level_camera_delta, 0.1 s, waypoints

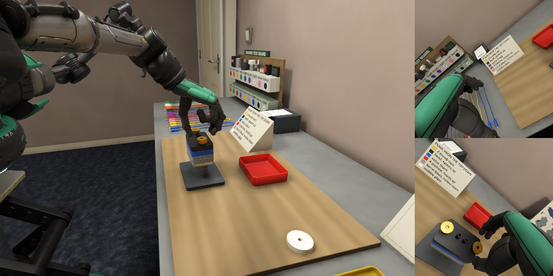R -22 201 531, 1 100 0, 96 -1 29, 41, tips 15 19 124, 23 75 125, 6 75 125, -10 40 66, -21 39 60. L -171 98 845, 0 100 0, -98 0 -22, 96, tips 15 12 123, 21 -106 124, 4 -106 125, -12 -107 122, -28 -104 102. Camera 1165, -1 39 92, 100 3 0

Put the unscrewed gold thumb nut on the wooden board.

R501513500500543500499t500500500i500500500m500500500r499500500l500500500
